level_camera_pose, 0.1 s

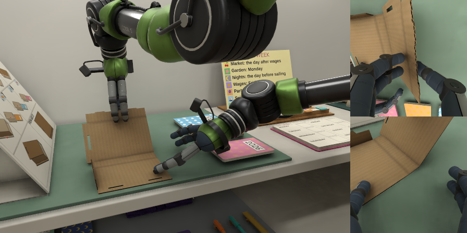R -16 270 598, -81 49 31, 29 -12 95, 118, tips 0 -69 145, 12 67 146, -12 67 146. L -139 199 672, 6 98 -19, -14 19 97, 11, tips 0 14 146, 12 -14 147, -12 -15 147. Base. Camera 300, 0 29 96, 100 2 0
R496567400419549531529488595118t500500500i500500500m500500500 L465550418506598481486519597011t500500500i500500500m500500500 B500500500

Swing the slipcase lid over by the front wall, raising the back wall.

R496570399420550533529483594117t500502501 L469545409503599490485510598008t500503500i500506500m500505500
